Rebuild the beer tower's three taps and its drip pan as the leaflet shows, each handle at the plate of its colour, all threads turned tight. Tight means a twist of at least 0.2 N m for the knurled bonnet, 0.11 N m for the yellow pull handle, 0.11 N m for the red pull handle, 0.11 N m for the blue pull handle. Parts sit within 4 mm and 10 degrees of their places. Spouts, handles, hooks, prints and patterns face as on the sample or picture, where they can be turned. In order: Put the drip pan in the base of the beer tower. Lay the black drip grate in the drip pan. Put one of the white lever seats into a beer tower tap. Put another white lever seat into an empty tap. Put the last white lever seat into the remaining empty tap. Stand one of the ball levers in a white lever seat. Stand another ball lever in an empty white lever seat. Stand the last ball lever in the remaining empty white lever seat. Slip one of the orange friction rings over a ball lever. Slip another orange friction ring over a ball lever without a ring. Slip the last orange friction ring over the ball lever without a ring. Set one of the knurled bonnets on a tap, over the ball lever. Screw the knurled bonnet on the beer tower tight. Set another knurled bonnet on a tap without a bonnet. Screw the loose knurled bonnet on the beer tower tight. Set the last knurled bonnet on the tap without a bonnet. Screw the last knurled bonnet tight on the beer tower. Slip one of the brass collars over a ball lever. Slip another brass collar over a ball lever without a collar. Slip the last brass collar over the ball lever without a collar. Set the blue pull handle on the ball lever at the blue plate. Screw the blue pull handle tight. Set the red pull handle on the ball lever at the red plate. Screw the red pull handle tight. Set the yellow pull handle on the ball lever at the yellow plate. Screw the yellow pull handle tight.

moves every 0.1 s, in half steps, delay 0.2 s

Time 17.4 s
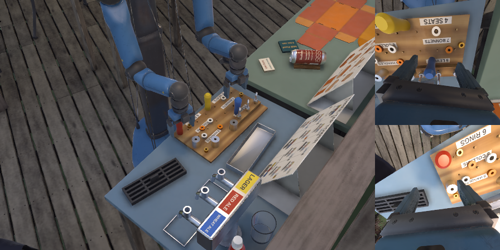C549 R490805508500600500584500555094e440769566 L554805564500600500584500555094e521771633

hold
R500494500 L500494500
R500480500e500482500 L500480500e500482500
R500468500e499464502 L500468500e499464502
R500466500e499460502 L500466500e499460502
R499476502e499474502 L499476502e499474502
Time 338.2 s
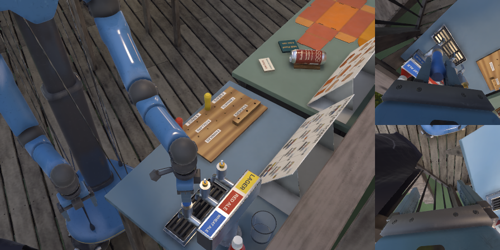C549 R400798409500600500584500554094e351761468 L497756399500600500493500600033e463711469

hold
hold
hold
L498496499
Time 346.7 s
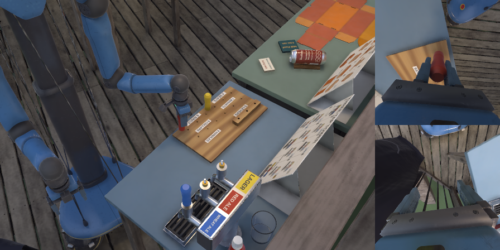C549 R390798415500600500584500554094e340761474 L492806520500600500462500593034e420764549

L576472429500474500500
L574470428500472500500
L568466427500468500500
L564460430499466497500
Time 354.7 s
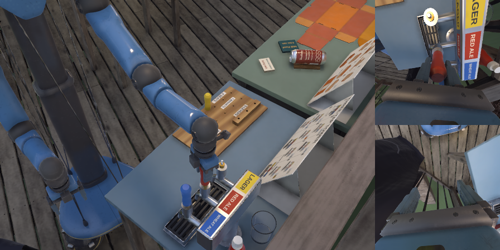C549 R390797416500600500584500554094e340761474 L512756417499600500538500407034e466705481

L501504503498620499500
L501504503499610502500
L500504500499568502500
L500504500499524502500
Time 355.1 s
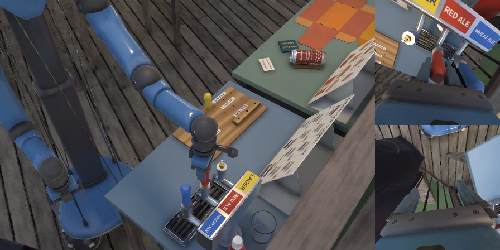C549 R390798415500600500584500554094e340761474 L512756418500600500451500413034e465707482

hold
hold
L498504499500500500510
L498504499500500500507
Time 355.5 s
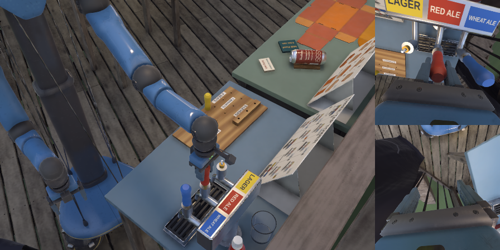C549 R390798415500600500584500554094e340761474 L512756418500600500435500424034e466707482

hold
hold
hold
hold
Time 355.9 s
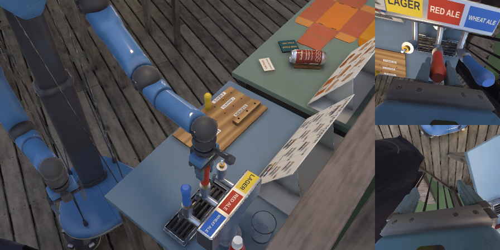C549 R390798415500600500584500554094e340761474 L512756418500600501434500424039e465707482

hold
L503498499
L505498498500492500500
L505498498500450500500
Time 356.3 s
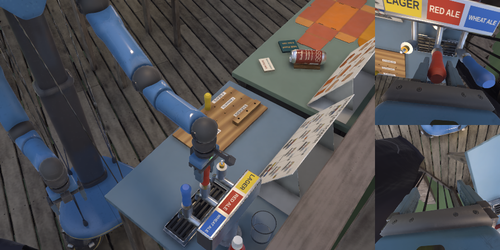C549 R390798415500600500584500554094e340761474 L512757418500600500435500424041e465707482

L503500499500406500500
L500498500500386500500
L499498502501382498500
L499500502501382498500
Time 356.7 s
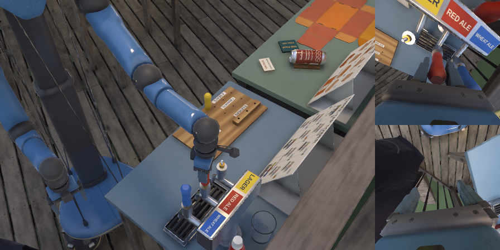C549 R390798415500600500584500554094e340761474 L513756417499600500466500406041e466705481

L498500499500382500500
L498500499500382500500
L500500500500382500500
L500500500502382501500
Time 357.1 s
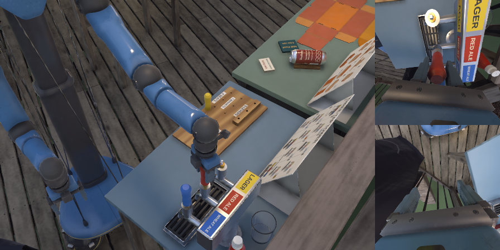C549 R390798415500600500584500554094e340761474 L512756417500600500562500421041e466706482

L499500502502382501500
L499498502501382498500
L500498500501382498500
L500498500500380500500
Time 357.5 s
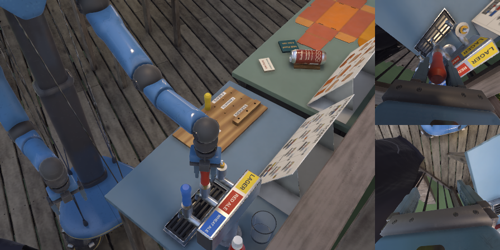C549 R390798415500600500584500554094e340761474 L512757417499600500600501499041e466705482

L499500502500380500500
L499500502500382500500
L500500500500384500500
L500500500500382500500
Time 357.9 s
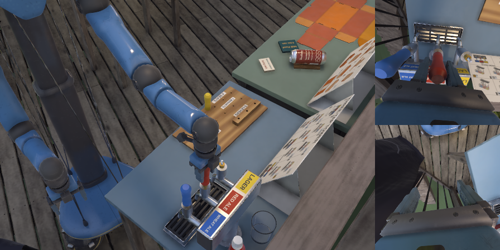C549 R390798415500600500584500554094e340761474 L513756417500600500571500571041e466706482

L500498500500382500500
L500498500502382501500
L500500500502382501500
L499500502500382500500
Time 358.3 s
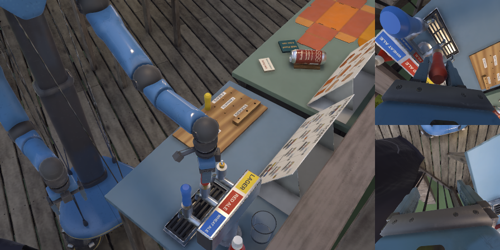C549 R390798415500600500584500554094e340761474 L513756417500600500479500598041e466706482

L499498502501382498500
L500498500501382498500
L500500500500382500500
L500500500500382500500
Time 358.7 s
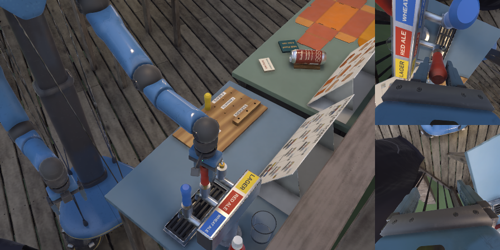C549 R390798415500600500584500554094e340761474 L513756417500600500410500544041e466705482

L500500500500390500460
L500498500501432498500
L499498502500476500500
L498498499500496500500
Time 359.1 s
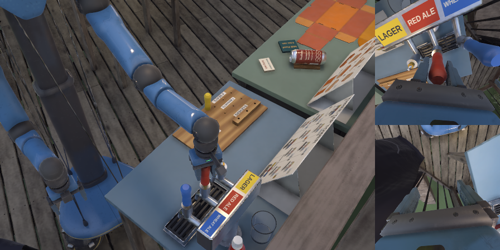C549 R390798415500600500584500554094e340761474 L513756417499600500407499464041e466705482

hold
hold
L499500502500510500500
L499500502500550500500
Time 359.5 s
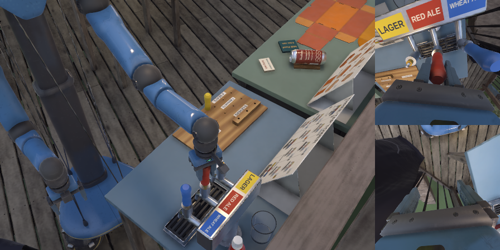C549 R390798415500600500584500554094e340761474 L513756417500600500408500460034e466705481

L499500502499594502500
L500500500499614502500
L500500500500618500500
L499500502500618500500
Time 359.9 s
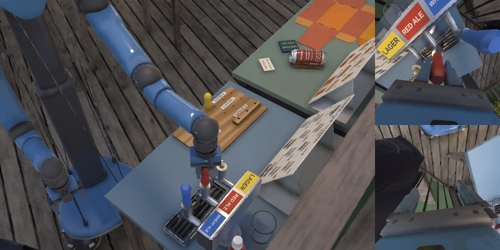C549 R390798415500600500584500554094e340761474 L513756417500600500400500496034e466706482

L500500500499618502500
L500500500499618502500
L500500500500618500500
L500500500498620499500
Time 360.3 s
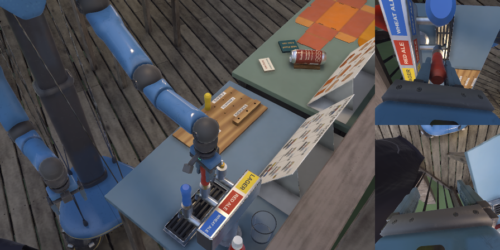C549 R390798415500600500584500554094e340761474 L513756417500600500443500582034e466705481

L500500500499620502500
L500500500499618502500
L500500500498618499500
L500500500498618499500
